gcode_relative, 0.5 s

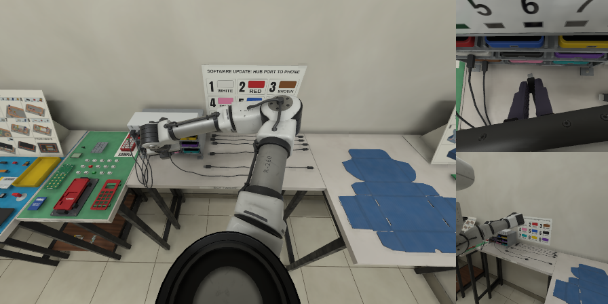R 716 246 89, 49 11 -87, 23 -97 0, 11. Base. Head 0 49. Camera 249 0 621, 66 0 -75, 0 -100 0

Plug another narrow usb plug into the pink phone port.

G91 G1 X18.1 Y19.1 Z-46.8 A-0.2 B0.3 C-12.2 S0.0
